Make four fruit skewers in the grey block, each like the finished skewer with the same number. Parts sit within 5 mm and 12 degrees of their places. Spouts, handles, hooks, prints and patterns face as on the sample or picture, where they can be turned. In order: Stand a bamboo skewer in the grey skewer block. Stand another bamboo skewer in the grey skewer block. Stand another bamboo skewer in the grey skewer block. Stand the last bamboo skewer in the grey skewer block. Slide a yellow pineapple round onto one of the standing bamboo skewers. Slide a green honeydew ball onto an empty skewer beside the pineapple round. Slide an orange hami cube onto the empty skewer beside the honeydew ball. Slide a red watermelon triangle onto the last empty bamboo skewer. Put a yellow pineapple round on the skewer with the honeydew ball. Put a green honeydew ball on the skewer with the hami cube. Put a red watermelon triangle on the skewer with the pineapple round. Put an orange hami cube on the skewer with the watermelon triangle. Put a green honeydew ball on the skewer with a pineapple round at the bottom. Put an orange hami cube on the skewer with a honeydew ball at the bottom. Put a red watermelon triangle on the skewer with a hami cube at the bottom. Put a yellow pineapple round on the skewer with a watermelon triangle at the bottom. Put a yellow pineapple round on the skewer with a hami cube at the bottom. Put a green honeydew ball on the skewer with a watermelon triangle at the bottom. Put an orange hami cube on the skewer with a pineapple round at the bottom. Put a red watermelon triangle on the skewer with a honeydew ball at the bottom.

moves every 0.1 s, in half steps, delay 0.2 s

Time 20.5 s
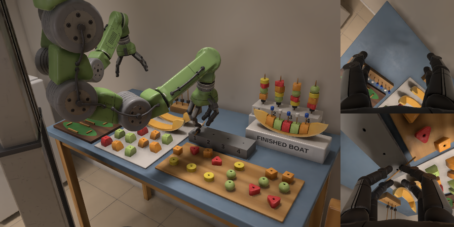C525 R519622488491597522405498467018t518483647i518517647m482517647r482483646e464582431 L441601598508598519599490508126t518574647i518426647m482426647r482574647e410576524

R494492502502536500500
R494492504502536498500
R492492503500534498500
R492494503500534500500
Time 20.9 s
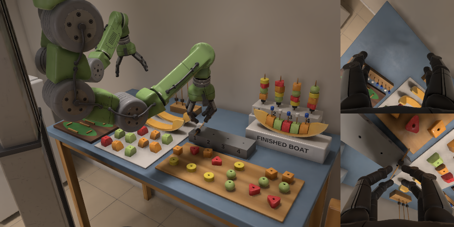C525 R518619489497597524400499493018t518483647i518517647m482517647r482483646e461582430 L441601598508598519599490508126t518574647i518426647m482426647r482574647e411576524

R494494504500534500500
R494496504500532500500
R494500502500528500500
R496502502500520498500t500498500i500501500m500502500r500498500
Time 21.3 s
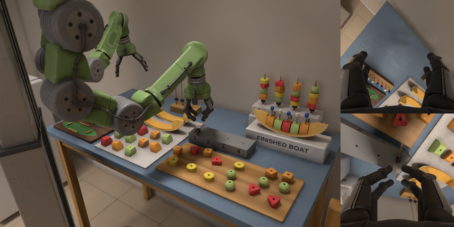C525 R516617490504597524402500519018t518483647i518517647m482517647r482483646e459584429 L441601598508598519599490508126t518574647i518426647m482426647r482574647e411576524

R498502500500512498500t500494500i500506500m500506500r500494500
hold
R498500498
hold
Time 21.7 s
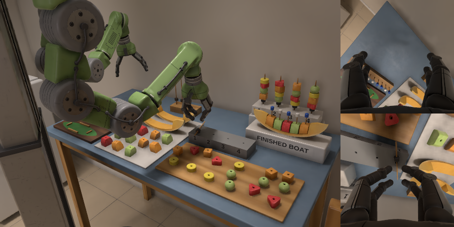C525 R516618491509597523406500535022t518481647i518519647m482519647r482481646e457586429 L441601598508598519599490508126t518574647i518426647m482426647r482574647e411576524

hold
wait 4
R500502498
R500508498
R500516498
